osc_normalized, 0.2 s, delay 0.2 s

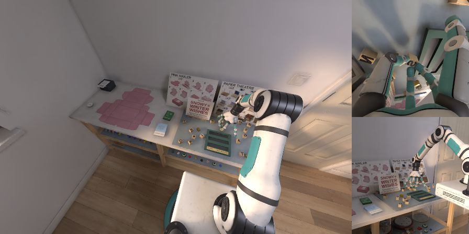R 620 7 53, -20 19 -96, -64 72 28, 19, tips 0 -18 146, 100 -32 139, 11 16 147, -9 12 145, -100 -32 139. Base. Camera 15 209 828, 59 19 -78, 30 -95 0

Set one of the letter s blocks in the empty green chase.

[0.001, -0.003, -0.050, -0.001, 0.003, -0.015, 0.95, 0.000, 0.000, 0.000, 0.000, 0.000, 0.000, 0.000, 0.000, 0.000, 0.000, 0.000, 0.000, 0.000, 0.000, 0.000, 0.000, 0.000, 0.000]
